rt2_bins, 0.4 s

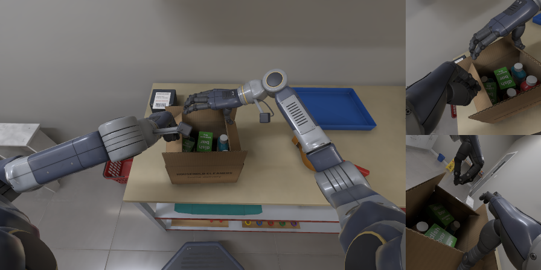R 521 -24 255, 6 40 -91, -2 91 40, 96, tips 14 -36 106, 21 130 107, 4 130 108, -13 130 105, -30 123 86. L 429 80 279, 8 -21 -97, -100 -2 -8, 0, tips 15 -48 121, 24 -50 125, 4 -49 124, -13 -51 122, -28 -53 109. Base. Head -1 55. Camera 106 -1 748, 58 -1 -82, -1 -100 0

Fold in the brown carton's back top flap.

0 126 158 101 137 128 128 0 128 128 127 128 128 128 128 128 128 128 128 128 128 128 128 87 105 139 128 128 128 255 125 144 135 130 119 132 128 123 130 128 128 128 128 128 128 128 128 128 128 128
